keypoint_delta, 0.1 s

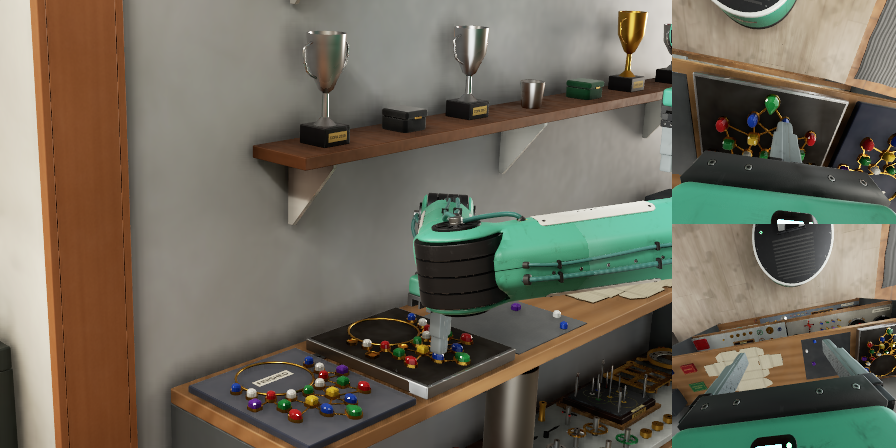R 588 358 1700, 0 100 0, -71 0 -71, 110. L 175 625 1521, -1 100 0, -70 0 -71, 0. Camera 671, 1 27 96, 100 -2 0

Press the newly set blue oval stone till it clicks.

R499500501 L500510500497500496504500503
